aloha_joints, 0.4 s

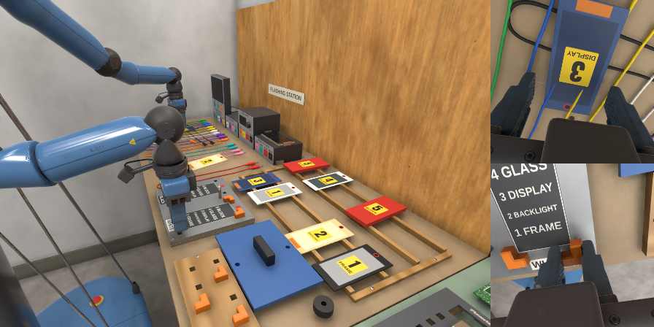R joints 14 -15 118 0 -103 -7, 329 -278 28, 0 0 -100, -13 -99 0, 23. L joints 27 41 40 0 -82 -21, 591 480 24, 0 0 -100, 11 -99 0, 78. Torso joints 688. Base. Camera 196 -800 405, 46 78 -42, 85 -52 -2
[0.477, 0.722, 0.704, 0.001, -1.430, -0.367, 0.83, 0.247, -0.271, 2.061, -0.001, -1.790, -0.116, 0.25, 0.688, 0.000, 0.000, 0.000]

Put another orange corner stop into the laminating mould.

[0.477, 0.722, 0.704, 0.002, -1.430, -0.367, 0.83, 0.250, -0.274, 2.028, -0.001, -1.753, -0.121, 0.13, 0.688, 0.000, 0.000, 0.000]
